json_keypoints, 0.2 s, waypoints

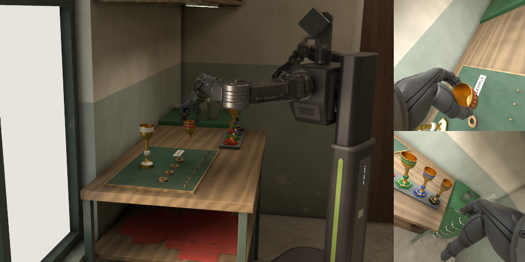R 441 -339 1030, 0 0 -100, 97 26 0, 81, tips 13 -10 103, 18 89 104, 3 90 105, -11 90 102, -24 88 86. L 464 359 929, 0 1 -100, -100 0 0, 48, tips 13 -8 105, 20 -69 105, 5 -69 105, -8 -36 50, -18 -34 45. Base. Camera -925 1950 1394, 63 -74 -23, -76 -65 1
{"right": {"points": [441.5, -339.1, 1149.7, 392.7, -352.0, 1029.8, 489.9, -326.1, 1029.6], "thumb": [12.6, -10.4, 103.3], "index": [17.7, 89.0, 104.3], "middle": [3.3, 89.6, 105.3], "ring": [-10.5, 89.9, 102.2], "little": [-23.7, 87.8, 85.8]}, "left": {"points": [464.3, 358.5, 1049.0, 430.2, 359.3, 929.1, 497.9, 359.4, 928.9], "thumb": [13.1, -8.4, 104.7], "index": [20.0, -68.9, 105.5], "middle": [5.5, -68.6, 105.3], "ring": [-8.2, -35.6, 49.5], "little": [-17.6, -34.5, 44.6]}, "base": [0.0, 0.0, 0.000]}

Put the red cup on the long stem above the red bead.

{"right": {"points": [441.3, -339.3, 1149.7, 392.6, -352.2, 1029.8, 489.8, -326.3, 1029.7], "thumb": [12.5, -10.3, 103.3]}, "left": {"points": [477.7, 285.4, 1058.7, 452.1, 289.9, 938.6, 504.2, 280.9, 938.8], "thumb": [13.0, -14.2, 104.6], "index": [19.9, -66.1, 105.4], "middle": [5.3, -64.7, 104.6], "ring": [-8.3, -35.7, 49.4], "little": [-17.7, -34.0, 44.8]}, "base": [0.0, -0.2, 0.000]}
